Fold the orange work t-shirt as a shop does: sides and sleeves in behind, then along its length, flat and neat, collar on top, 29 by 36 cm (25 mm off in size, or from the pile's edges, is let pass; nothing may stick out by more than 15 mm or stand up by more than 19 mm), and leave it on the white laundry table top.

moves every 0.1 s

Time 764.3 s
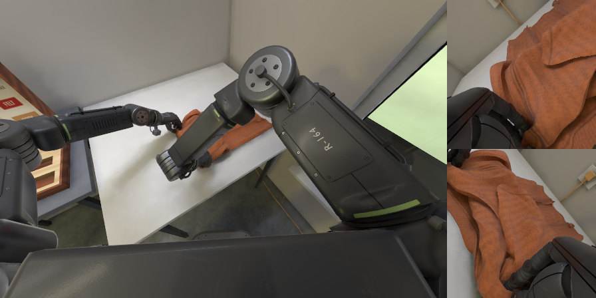C557 R477632321502600503549496587000t512533605i522540605m502542605r490538602l477540592e521541310 L444634366506600508435510425009t513472605i518447606m503455606r489458602l477453592e394560288 E497556

Lt500495500i500500499m500506500l500506500
Lt500494499m500507499l500506499
Lt500494500
Lt500493500m501503499
Lt500495499m501504498r500497500l500499500
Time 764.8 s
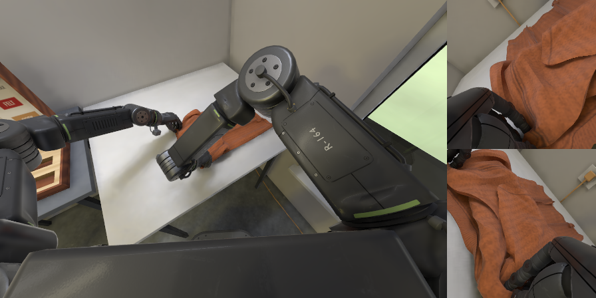C557 R477632321502600503549496587000t512533605i522540605m502542605r490538602l477540592e521541310 L444634366506600508435510425005t513469606i518446605m503457607r489462602l477460591e394560288 E497556

Lt501488496i500506499m501507497r500498500
L501501498t501481493i499510498m501509496r500499500l500499500
Lt502478491i499511497m501510496
Lm501510495l500501500
L501502499
hold
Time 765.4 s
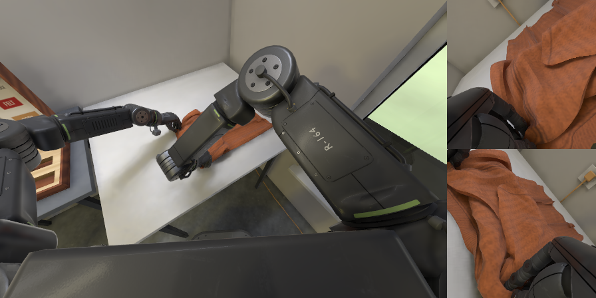C557 R477632321502600503549496587000t512533605i522540605m502542605r490538602l477540592e521541310 L444634366506600508435509425000t513467605i517451605m503457607r489461602l477459591e394560288 E497556

hold
L502501499
L502501500
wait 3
L502501500
hold
